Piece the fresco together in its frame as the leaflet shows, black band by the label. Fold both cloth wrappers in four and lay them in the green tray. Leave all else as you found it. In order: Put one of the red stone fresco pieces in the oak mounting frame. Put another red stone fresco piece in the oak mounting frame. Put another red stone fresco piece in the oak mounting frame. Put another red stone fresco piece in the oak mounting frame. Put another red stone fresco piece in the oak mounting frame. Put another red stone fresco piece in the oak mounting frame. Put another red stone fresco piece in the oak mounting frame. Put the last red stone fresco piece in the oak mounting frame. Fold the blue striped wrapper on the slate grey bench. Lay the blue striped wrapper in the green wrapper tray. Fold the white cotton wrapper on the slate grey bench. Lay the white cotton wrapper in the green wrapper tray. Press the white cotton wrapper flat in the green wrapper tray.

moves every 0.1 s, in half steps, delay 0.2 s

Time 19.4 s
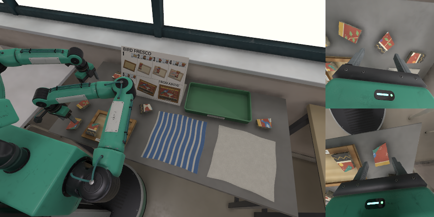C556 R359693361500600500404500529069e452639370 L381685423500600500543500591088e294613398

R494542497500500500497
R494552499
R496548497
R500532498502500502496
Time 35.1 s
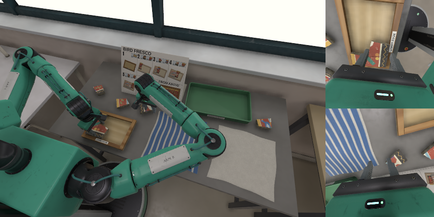C556 R480685370500600500408500539042e545640300 L410690344501600500460501409063e343618400

B494440498
B494440498
L496498497 B495444498
B496452498
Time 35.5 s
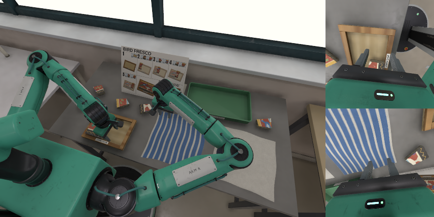C556 R500685361500600500408500539042e562640292 L431690336500600500459500409063e360618394

B497463499
B498477499
hold
hold
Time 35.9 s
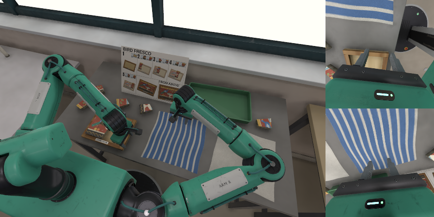C556 R520685353499600500408499540042e581640284 L450690327499600500459500409063e380618386

hold
hold
hold
hold
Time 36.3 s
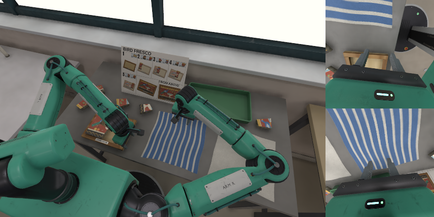C556 R521685352500600500408500540042e583640283 L451690327500600500459500409063e382618385

hold
hold
hold
hold
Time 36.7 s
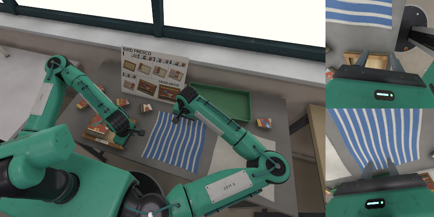C556 R522685352500600500408500540042e583640282 L452690326500600500459500409063e382618385

R508498499500494500500 L495498507500490500500
R522498499500488500503 L487496518500478500500
R542500500500480500500 L478494537500458500500
R562500501500470500500 L470492554500438500503
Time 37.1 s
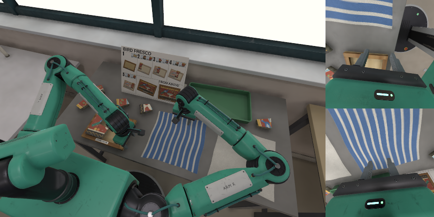C556 R523685352500600500407500537043e584640281 L451690328500600500463500407063e380618385

R581500502500460500500 L461492573500418498500e411490499
R595500502500454500506 L455490584500406498500e400490495
R603500501500450500500 L454488588500400500500e404494492
R607502502500448500500 L454490590500398500500e411496487
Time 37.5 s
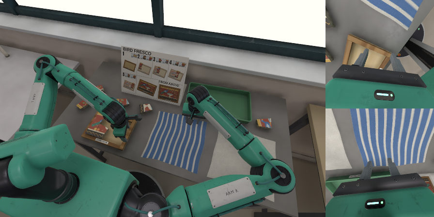C556 R536685353499600500402499517045e586642274 L446689338500600500504500400066e367617385

R611504503500446498500 L452492592502396500500e418496484
R609504502500446498505 L452492592502396500503e424498482
R609502502500446500500 L452492592500398500500e432500482
R609504504500448500503 L452492590500398500504e440500481
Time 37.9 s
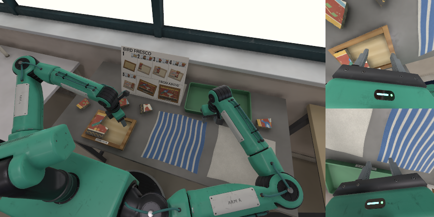C556 R559686354499600500402499480051e588643265 L436687358500600500572500430066e347616382

R609506504500448498500 L452492590500398500500e448502482
R607506504500446498503 L454494590502398500505e456500483
R609506504502446500500 L452494592502396500500e462500484
R609506504502448500503 L454494590502398500500e470502487
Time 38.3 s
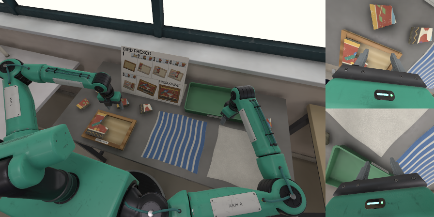C556 R586688355499600500420499440062e588643262 L424686380500600499600500509069e331616377

R609506504500448498500 L454496590500398500500e475504490
R606506506500446498500 L454496590500398498503e481502491
R604508506502448498500 L452496590500398498500e487502494
R601508503502450498504 L452496588502400500500e494500497
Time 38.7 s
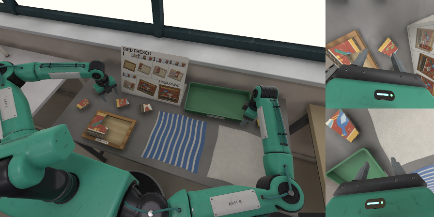C556 R607690356499600500445499416065e588643265 L416685397500600499572501569071e326616374

R589506503500456498500 L458498577502412500500e502498500
R572504505500464498500 L466498564500426500500
R550502505502474498500 L477498545500448500500
R532500503502484498500 L484500526502468500500
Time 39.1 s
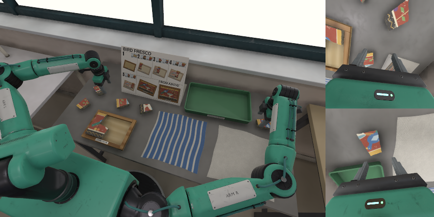C556 R629692357499600500478499402069e586643274 L406685415500600500508500600074e324616373

R514498502500492498500 L492498511502486500500
hold
L498498500500500500500
hold
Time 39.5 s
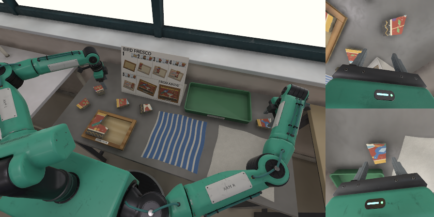C556 R637693358499600500492500400069e584643280 L403685422500600500481500598074e324616373

R498498498
R498506498
R500520498500500500497
R504538501
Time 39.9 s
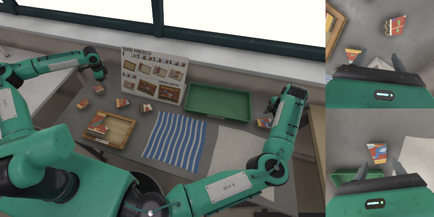C556 R637693358500600500492500400069e584643280 L402685423500600500481500598074e324616373

R504548501
R502542498
R500526498502500498496
R498510500
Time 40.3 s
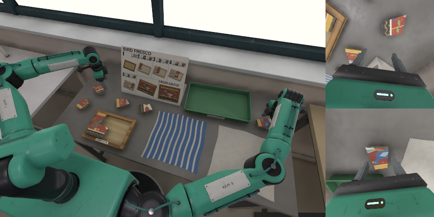C556 R638703358500600500492500400066e584647282 L403685423500600500481500598074e324616373

R496502497500500500496
hold
R498496500500500500496
R498496500
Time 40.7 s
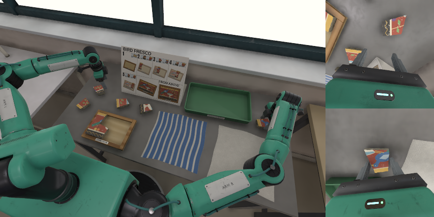C556 R638705358500600500492500400058e584648281 L403685422500600500481500598074e324616373

R498496500500500498496
hold
R496494497
R496484497
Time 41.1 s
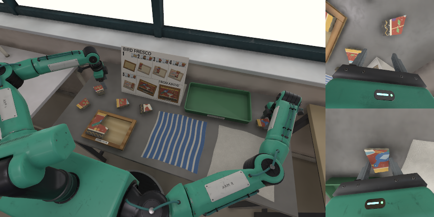C556 R639705358500600500492500400055e584648281 L403685423500600500481500598074e324616373

R496470497
R490448499500502500500e499474504 Le504502503
R476432498500506500500
R437442501500514500500
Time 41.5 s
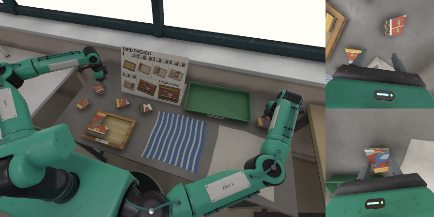C556 R638701358500600500492500400055e584647281 L403685423500600500481500598074e324616373

R396470503500524500500
R378488504500528502500
R374494503500528502500
R374496503500528502500e502502476
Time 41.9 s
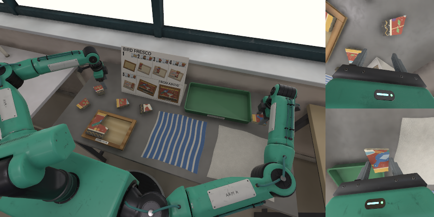C556 R620692359501600501476501403055e587644270 L403685422500600500481500598074e324616373

R372496505500528502500e500498486
R372496507500528502500e498498500
R374498505500528502500e499502506 L498500498
R374496505500530502500e498502514
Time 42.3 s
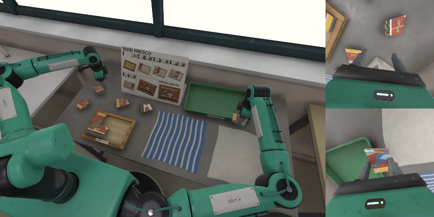C556 R596691359500600501459501409055e588644266 L403685423500600500481500598074e324616373

R374496505499530504500e497500522
R372498505499528504500e496502530
R374498505500528502500e492500539
R374498505500528502500e491500543
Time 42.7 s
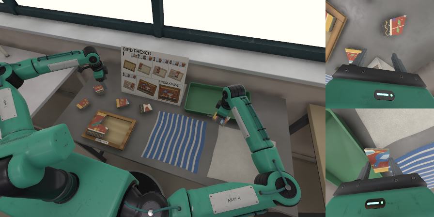C556 R570691360499600501441500420055e587644267 L403685422500600500481500598074e324616373

R374498505500528502500e488500553
R372498505500528502500e485502560
R374498505500528502500e480500568
R374498505500530502500e477500571
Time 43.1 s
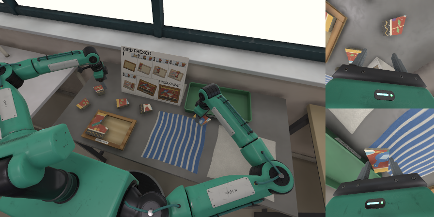C556 R543691361498600501425499434055e586644275 L403685422500600500481500598074e324616373

R375498508500530502500e472502577
R378498506500528502500e468498578
R376500506500528502500e459496585
R376498506500528502500
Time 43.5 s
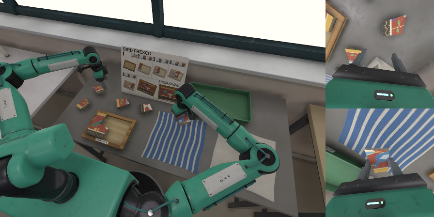C556 R516691362497600501413498451055e581644289 L402685423500600500481500598074e324616373

R376498506500528502500
R376496506502528502500
R376498504502528502500
R378498504499528504500e427498582
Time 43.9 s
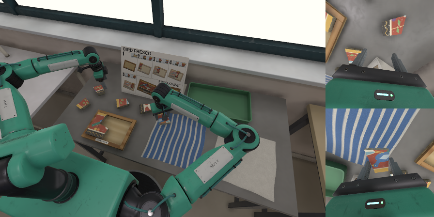C556 R490691363496600501405497470055e571643308 L402685423500600500481500598074e324616373

R380500506499528504500e419492579
R376500506500528502500
R376498504500528502500
R378498504499528504500
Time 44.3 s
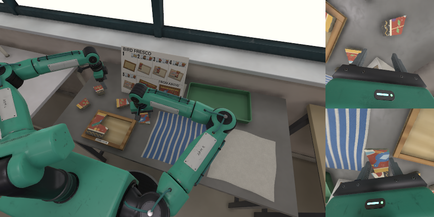C556 R463692364495600501401495491055e555642325 L402685423500600500481500598074e324616373

R378500504499528504500
R378500506500528502500
R382500504500528502500
R396498503502524502500e408494533
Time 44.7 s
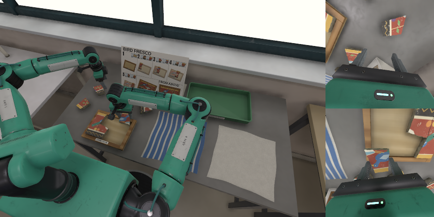C556 R436692365494600501401494512055e533642340 L402685423500600500481500598074e324617373

R415498501501520504500e424494523
R441498501500514502500
R467498501500508502500
R486498500500504502500
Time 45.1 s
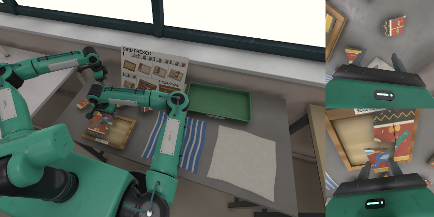C556 R415692366493600502404493529055e512641347 L402685423500600500481500598074e324616373

hold
hold
hold
hold
hold
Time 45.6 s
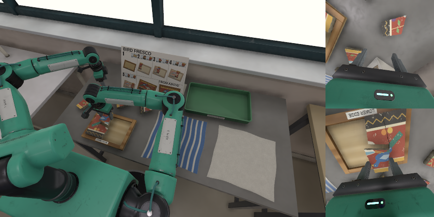C556 R412693366493600502405493531055e508641348 L402685423500600500481500598074e324616373

R505498497
R507498497
hold
hold
hold
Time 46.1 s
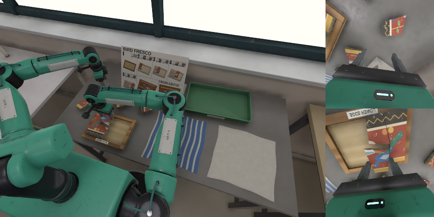C556 R413693366493600502405493531055e509641348 L402685423500600500481500598074e324616373

R492504497502500500500
R486510496502500502500
R491514495
R499516496
R501514496
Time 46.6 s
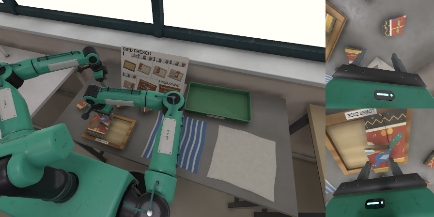C556 R411694365492600502405492531055e507642348 L402685423500600500481500598074e324616373

R501512494
R499512494
R500512498
R498512500
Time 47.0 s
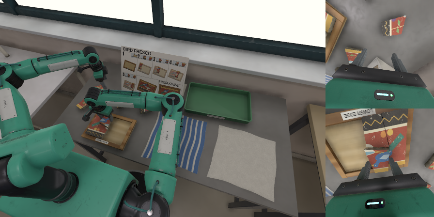C556 R411698365492600502405492531055e507644348 L402685423500600500481500598074e324616373

R498510500
R498506498
R498502498
hold
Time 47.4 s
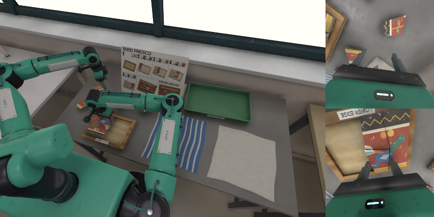C556 R410701365492600502405492531055e507646348 L402685423500600500481500598074e324616373

R500498498
hold
hold
R500498498500500500510
R500498498500500500509
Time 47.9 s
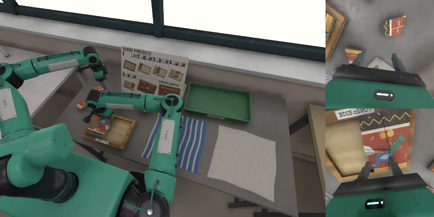C556 R410701365492600502405492531055e507646348 L402685423500600500481500598074e324616373

hold
hold
R503492496
R503480496
R512464502502496500500
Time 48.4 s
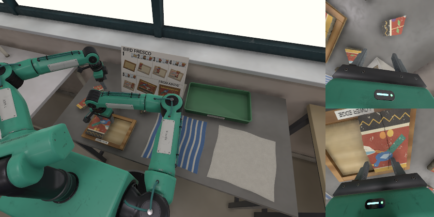C556 R410701365492600502405492531064e507646348 L402685423500600500481500598074e324616373

R533450511502490498503
R565454524501480496508
R596472537501470496500
R615490544501464496506e583494474
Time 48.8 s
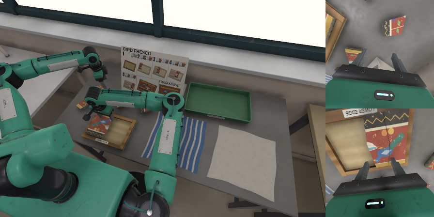C556 R413695366492600503404492528066e509643348 L402685423500600500481500598074e324616373

R620496546499462494500e581492470
R620498546499460494505
R620502546499460494500
R613502543499464494504
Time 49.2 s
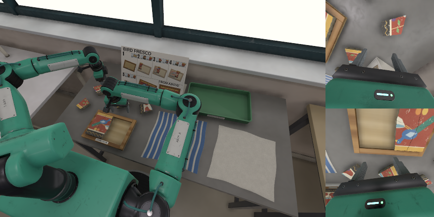C556 R435691376495600502400495503078e526640343 L402685423500600500481500598074e324616373

R600504537499468496500
R575504527501474496500
R550502518501484496500
R527500508500492498500
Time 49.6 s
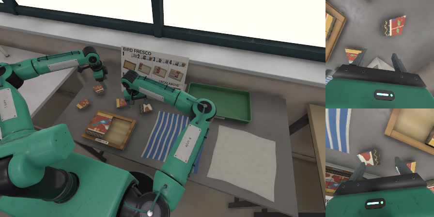C556 R459692386498600500403498476087e539642336 L402685423500600500481500598074e324617373

hold
R502498498500498500503
hold
hold
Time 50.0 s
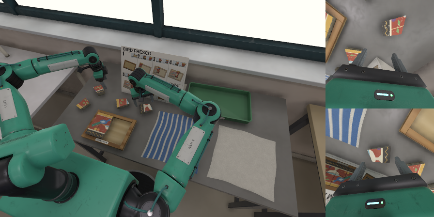C556 R466693389499600500405499469087e542642335 L402685423500600500481500598074e324617373

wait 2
R500510498
R498524498502502500496e498506502
R496544499
R496552499500502498497
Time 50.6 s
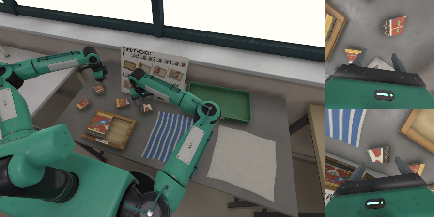C556 R465693389500600500405500468090e542642335 L402685423500600500481500598074e324617373

R498548500
R500532498500500500496
R500514498
R501502496502500500496
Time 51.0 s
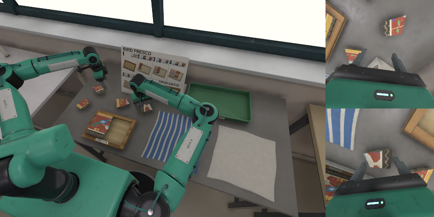C556 R465704389501600500405501469083e541646335 L402685423500600500481500598074e324617373

R500498498
R502498498500500500496
hold
R500496498
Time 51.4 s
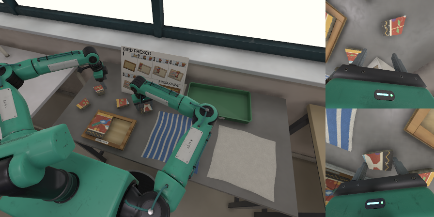C556 R465706389500600501405501469075e541648335 L402685423500600500481500598074e324617373

R500486498
R501470496
R493446491500496500500
R483432481500488500500
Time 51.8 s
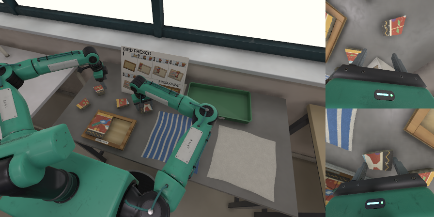C556 R465705389501600500405501469075e541647335 L402685423500600500481500598074e324617373

R454446455500470500500
R428474428500452500500e476486515
R416490416500444500500e467492519
R414494416500442502500e463498521
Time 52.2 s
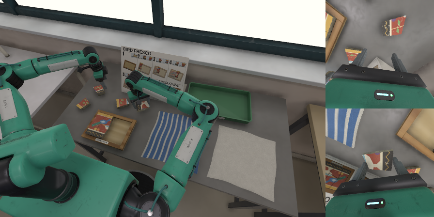C556 R460694385500600500409500459075e540642336 L402685423500600500481500598074e324617373

R414498414498442502500e452506525
R412500414498442500500e443504528
R414500416500442500500e439502527
R416504416500442502500e431508526
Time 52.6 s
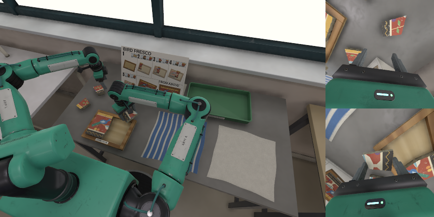C556 R441693367500600500434500425075e531641341 L402685423500600500481500598074e324617373

R424502426500450502500e434502522
R439502438500460500500e445502518
R458500455500470500500
R474500472500482502500
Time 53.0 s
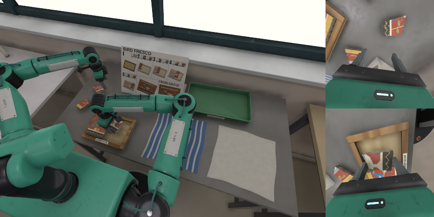C556 R424694350500600500469500405075e517641346 L402685423500600500481500598074e324616373

R490500486500492502500
hold
R500496498
hold
